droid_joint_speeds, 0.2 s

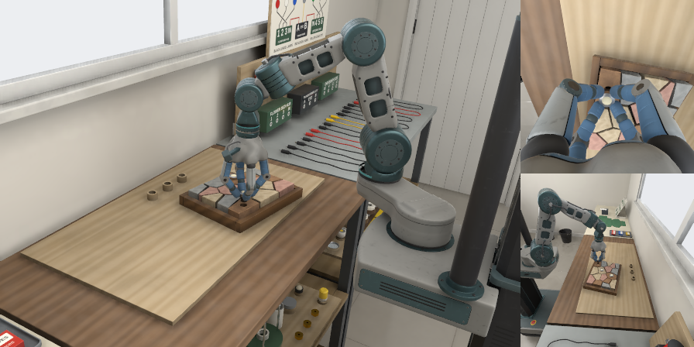R joints 33 -60 13 114 0 53 72, 505 67 101, 0 0 -100, 71 -70 0, 20, tips 0 -20 156, 19 0 157, 0 19 157, -20 0 157. Torso joints 566. Base. Camera -81 1128 719, 41 -81 -42, -88 -48 6

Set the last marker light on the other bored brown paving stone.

[0.01, 0.00, 0.00, 0.02, 0.00, -0.02, -0.01, 0.96, 0.000, 0.000, 0.000, 0.000, 0.000, 0.000, 0.000, 0.000, 0.000, 0.000, 0.000, 0.000, 0.000, 0.000, 0.000, 0.00]
